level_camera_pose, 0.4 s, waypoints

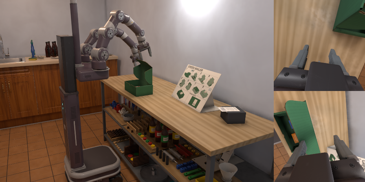R 78 287 2057, 25 93 26, 87 -33 36, 80. L 26 431 2268, 25 96 -15, -88 16 -45, 60. Base. Camera 602, 0 28 96, 100 1 0
R520572764525593526587467536080 L506608817525596485412516455060 B500500500

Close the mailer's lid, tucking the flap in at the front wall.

R516579762521595524588471537080 L507608817525596485412516455060
